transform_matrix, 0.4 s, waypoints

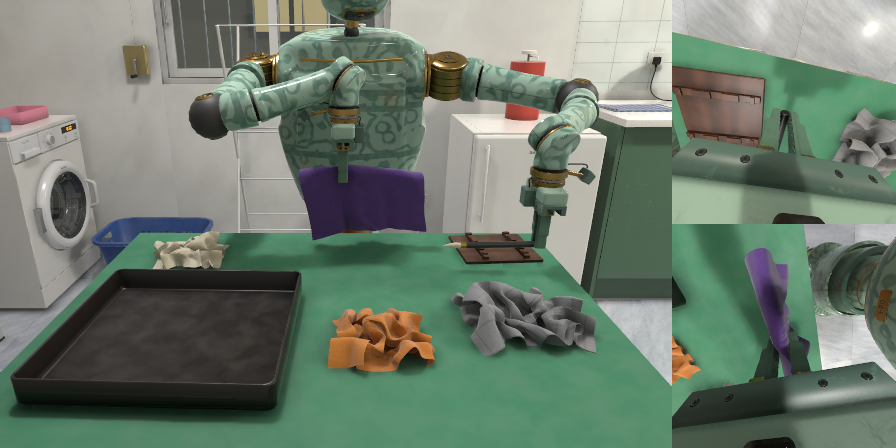R 343 -7 169, 1 -1 -100, -100 -4 0, 15. L 454 402 68, 0 -1 -100, 100 3 0, 12. Base. Camera 1461 57 479, -93 -7 -36, -7 100 -1
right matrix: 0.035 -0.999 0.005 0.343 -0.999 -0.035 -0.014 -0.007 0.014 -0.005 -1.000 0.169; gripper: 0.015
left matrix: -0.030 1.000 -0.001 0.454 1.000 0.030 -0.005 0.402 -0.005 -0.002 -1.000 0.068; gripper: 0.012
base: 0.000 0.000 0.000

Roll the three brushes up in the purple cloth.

right matrix: 0.030 -0.997 -0.072 0.348 -0.999 -0.029 -0.017 -0.007 0.015 0.072 -0.997 0.151; gripper: 0.012
left matrix: -0.030 1.000 0.000 0.454 1.000 0.030 -0.005 0.402 -0.005 -0.001 -1.000 0.067; gripper: 0.005
